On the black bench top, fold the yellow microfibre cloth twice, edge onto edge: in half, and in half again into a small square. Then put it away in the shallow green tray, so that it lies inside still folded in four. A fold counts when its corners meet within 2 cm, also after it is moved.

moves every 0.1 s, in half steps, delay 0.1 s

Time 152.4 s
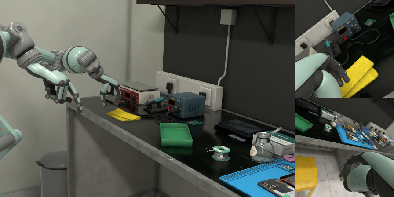C514 R438568490500600500599500488000t533578594i529609621m505540564r490538559e364529425 L463596631500600500416500445034t515478624i524429625m506428625r490460566e392560685

L504510500504496494500
L509520496508494488500
L513528495511490485500
L513534495511490485500
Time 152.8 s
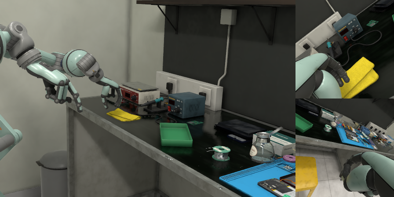C514 R438568490500600500599500488000t533578594i529609621m505540564r490538559e364529425 L466600631507600506419509442034t515478624i524429625m506428625r490460566e394564683

L511532495510492487500
L506530498507496491500
L502526499502498495500
L500522500
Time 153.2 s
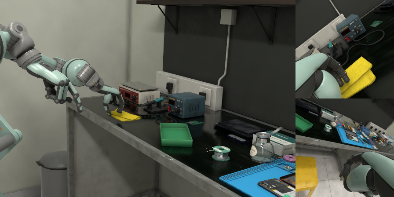C514 R438568490500600500599500488000t533578594i529609621m505540564r490538559e364529425 L468607630513599511423517439034t515478624i524429625m506428625r490460566e395569680

L498518501
L498514501
L498508501
hold
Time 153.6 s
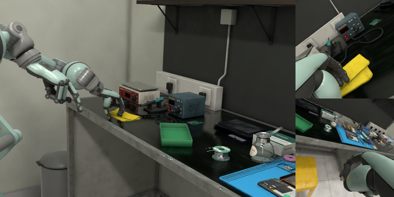C514 R438567489500600500599499488000t533578594i529609621m505540564r490538559e364529425 L468609630514598510423517439034t515477624i524429625m506428625r490460566e394570680

L499508503
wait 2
L496508502504500498500t501498500i500503500m500503500
L496508502505500496500t501496500i500504500m500505500
L496508502504500494500
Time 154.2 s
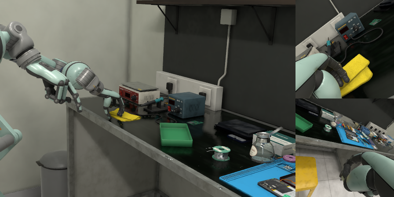C514 R438567489500600500599500488000t533578594i529609621m505540564r490538559e364529425 L468609630514598511423518439032t515477624i524430625m506430625r490460566e394570679

L499508503506500493500i500504500m500505500
L499508503508500492500t500498500i500504500m500505500
L496508502508500492500t500498501i500504500m500505500
L496508502506500493500i500504500m500505500
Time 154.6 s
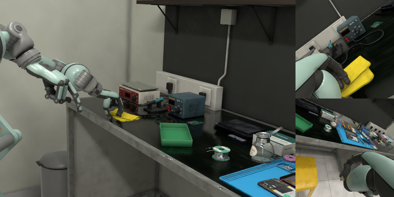C514 R438567490500600500599500488000t533578594i529609621m505540564r490538559e364529425 L468609630519597515424524440021t515472623i524435625m506436625r490460566e394571679

Lt500499501i500504500m500505500
Lt500498501i500504500m500505500
L497508503502498499500t500498501i500504500m500504500
Lt500498501i500504500
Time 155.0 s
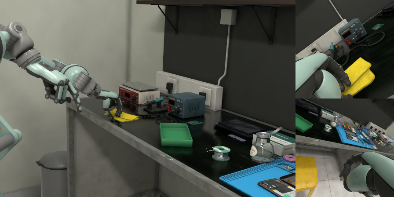C514 R438567490500600500599500488000t533578594i529609621m505540564r490538559e364529425 L468609630522596516424527440011t516467624i524440625m506442625r490460566e394572679

L498506501t499497500i500504500
L499500503499502503500t499500500i499500500
L500492504498502505500t500495498i499502499m500504498r500500499
L502478504496502506500t501490497i499505498m500507497r500500497e516490496
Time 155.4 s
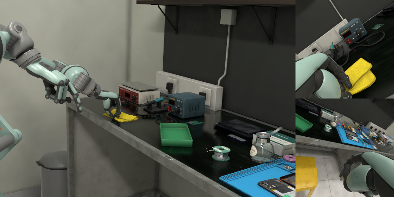C514 R438568490500600500599500488000t533578594i529609621m505540564r490538559e364529425 L468609630521596516424527441005t515464624i523443625m506444625r490460566e394571679

L502464504494502507500t501488496i499506498m500507497
L502454504493502509500r500500497
L502454506492502512500r500500497
L504456505491502510500t499507502i501496501m500497502r500500503
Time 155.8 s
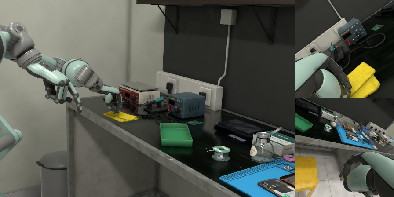C514 R438568490500600500599500488000t533578594i529609621m505540564r490538559e364529425 L469602631515598512422519441000t516457622i523447624m506449623r490460563e396567681

L504460505493502509500t500502501i501498501m500498501r500500503
L502468504494502507500t500496499i500502500m500501500r500499500
L499480503495502504500t501490497i499505499m499504498r500500497
L499490503t499504502i500499501m500497501r500500502
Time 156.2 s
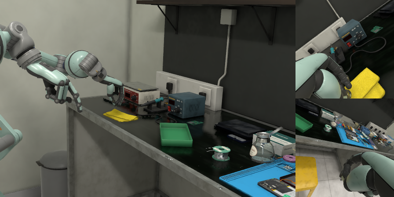C514 R438568490500600500599500488000t533578594i529609621m505540564r490538559e364529425 L470595631509599507420511441000t516457622i523446625m506448624r490460564e396564681

hold
L498498501
hold
hold
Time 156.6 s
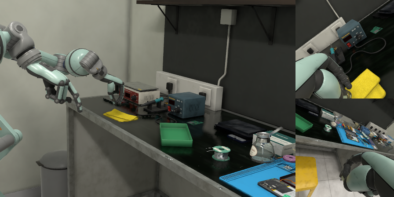C514 R438568490500600500599500488000t533578594i529609621m505540564r490538559e364529425 L470594631509599506420511441003t515462624i523444626m506445625r490460566e397564681

L496502500t500502500i500498500m500498500
L494508500499498503500t500505500i500495500m500494500
L490514498496498506500t500508500i500492500m500491500
L488520498494498507500t501510500i500490500m500490500
L488524496494496507500
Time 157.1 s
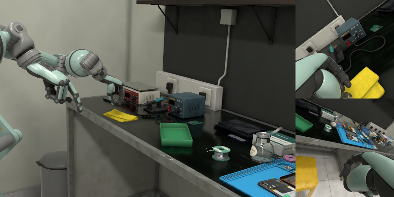C514 R438568490500600500599500488000t533578594i529609621m505540564r490538559e364529425 L469597630506600504420507440015t514468624i523438626m506438625r490460566e396565681

L488526496494496507500t500504500
L488526496494498507500
L491524499496498506500
L494522500
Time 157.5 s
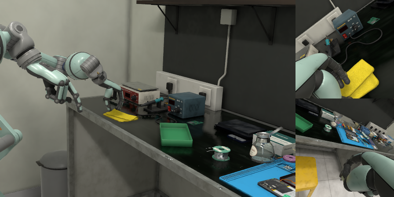C514 R438568490500600500599500488000t533578594i529609621m505540564r490538559e364529425 L467602629501600501421501439026t515474624i523433626m506433625r490460566e395567681

L496522500
L496520500
L496518500
L498514501
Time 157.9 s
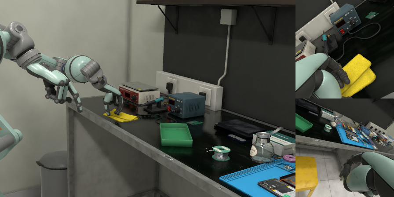C514 R438568490500600500599500488000t533578594i529609621m505540564r490538559e364529425 L466607629500600500421500438026t515474625i523433626m506433625r490460566e394568680

L498508501
L491502499501500497500
L483500496503502497500
L475500493504502494500
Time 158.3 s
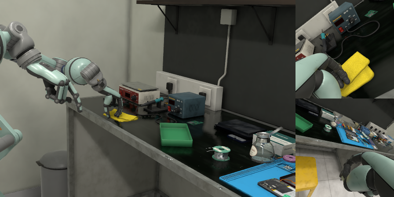C514 R438568490500600500599500488000t533578594i529609621m505540564r490538559e364529425 L466609629501600501421501438026t515474625i523433626m506433625r490460566e394569681

L468500491505504491500
L466502490505504491500
L466502490507504491500
L468502490508504488500i501500500
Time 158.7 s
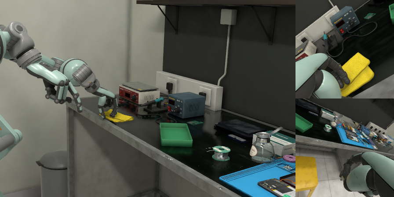C514 R438568490500600500599500488000t533578594i529609621m505540564r490538559e364529425 L460609627507600504420508441026t515474625i523432626m506433625r490460566e391569682

L470504491513504484500
L470508491517504478500
L473508492519504473500i500501500
L474508489520504470500
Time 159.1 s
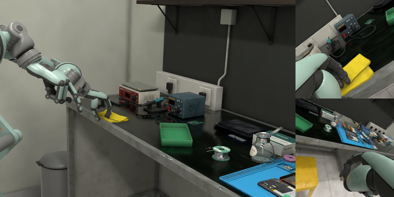C514 R438568490500600500599500488000t533578594i529609621m505540564r490538559e364529425 L455610625521597514420525445027t515474625i524432626m506432625r490460566e389573681

L475510491520504470500m500501501
L478510494517502473500
L485506495512502482500e506520482
L490504498507500491500i499500499e511510485
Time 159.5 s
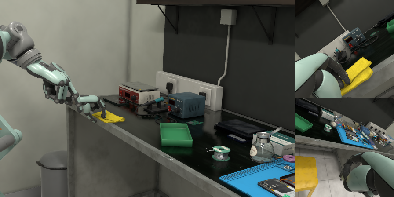C514 R438568490500600500599500488000t533578594i529609621m505540564r490538559e364529425 L451611624540588526427547451026t515474625i524433626m506432626r490460566e388577679

Lm500501499e511506489
hold
hold
L498492501
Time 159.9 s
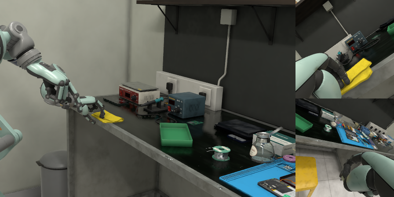C514 R438568490500600500599500488000t533578594i529609621m505540564r490538559e364529425 L450612624542587527428550452027t515474625i523433625m506432625r490460566e388577679

L498486501
L503488503i500500501
L506494504
L504502505
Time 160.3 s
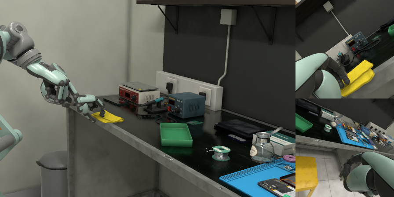C514 R438568490500600500599500488000t533578594i529609621m505540564r490538559e364529425 L451610624542587527428550452026t515474625i523432625m506433625r490460566e389577679

L502506504
L498510501
L496508500
L493506499
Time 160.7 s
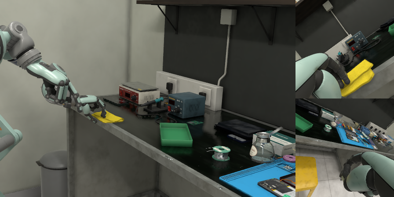C514 R438568490500600500599500488000t533578594i529609621m505540564r490538559e364529425 L452611624542587527428550452026t515474625i523432626m506433625r490460566e388577679

L492502497
L491502495
L490500496i501501499
hold
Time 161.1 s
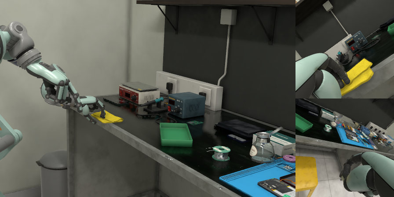C514 R438568490500600500599500488000t533578594i529609621m505540564r490538559e364529425 L451612624542587527428550452027t515474625i523432626m507432625r490460566e388578678

Li500502499
hold
Li500501500
hold
Lt500497500m500503500
Lt500494500i500504500m500505500
Lm500505500
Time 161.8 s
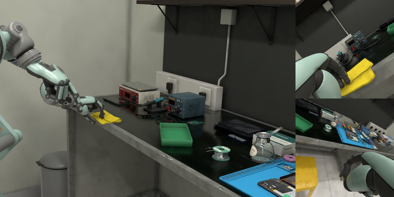C514 R438568490500600500599500488000t533578594i529609621m505540564r490538559e364529425 L450612623542587527428550452023t515471625i524433625m507433626r490460566e388578678

Lt500495500i500504500m500506500
Lt500495500i500505500m500506499
Lt500495500m499504499
Lt500495500i499506500m499501499
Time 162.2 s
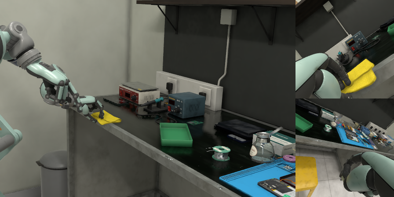C514 R438568490500600500599500488000t533578594i529609621m505540564r490538559e364529425 L450611624542586528428550452013t515465625i524437626m507436626r490460566e388578678

Lt500495500i499506500
Lt500495500i500507500
Lt500495500i500502499
Lt500494500
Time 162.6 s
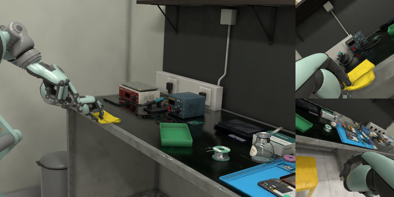C514 R438567490500600500599500488000t533578594i529609621m505540564r490538559e364529425 L450611624542586528428550452007t515460625i525439627m506436625r490460566e388578678

Lt500494500
Lt500495499
Lt500496498i499507499m500504499r500500499
Lt501490496i499510498m500507498r500500497
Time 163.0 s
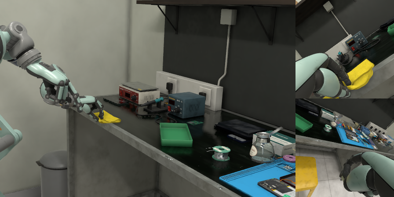C514 R438568490500600500599500488000t533578594i529609621m505540564r490538559e364529425 L450611623542586528428550452004t515456625i524438626m506436625r490460566e388578678

Lt502486495i498512497m500509498
L498504501m500508498r500500497
L501504502r500500497
L503502503r500500497
